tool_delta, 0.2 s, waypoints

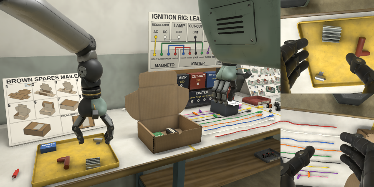R 368 237 812, 0 100 -1, -83 0 -56, 45, tips 0 -32 145, 23 31 147, 0 31 147, -23 31 147. L -159 314 611, -1 100 1, -97 -1 -25, 67, tips 0 43 145, 23 -42 147, 0 -41 147, -23 -41 146. Base. Camera 416, 0 25 97, 100 1 0

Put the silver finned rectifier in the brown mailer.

R500500500500500500499t500500500i500500500m500500500r500500500 L508510502500500502501t500500500i500500500m500500500r500499500
